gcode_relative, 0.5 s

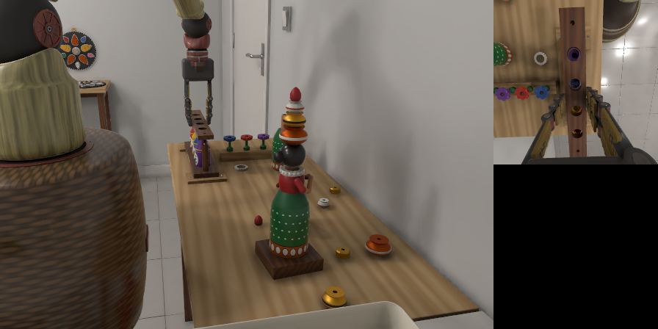R 357 567 144, -1 0 -100, -100 -2 1, 43. Camera 238 -721 450, 19 92 -34, 98 -20 1

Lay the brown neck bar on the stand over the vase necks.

G91 G1 X0.1 Y-0.1 Z-20.0 A0.0 B0.0 C0.0 S34.5
